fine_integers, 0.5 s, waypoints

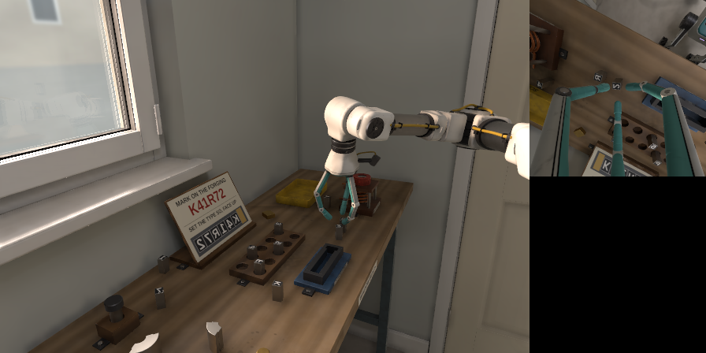R 490 -359 76, 8 -16 -98, 7 98 -16, 36, tips 0 -25 200, 21 12 200, -21 12 200. Base. Camera 211 502 499, 48 -81 -32, -87 -50 -4
48981,-35889,7600,986,30425,-2483,3576,0,-2455,19953,2100,1202,19954,-2077,1220,19952,0,0,0

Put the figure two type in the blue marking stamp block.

49252,-36413,5011,1127,30460,-2606,3558,0,-2394,19960,2071,1219,19961,-2067,1222,19963,1,-1,0
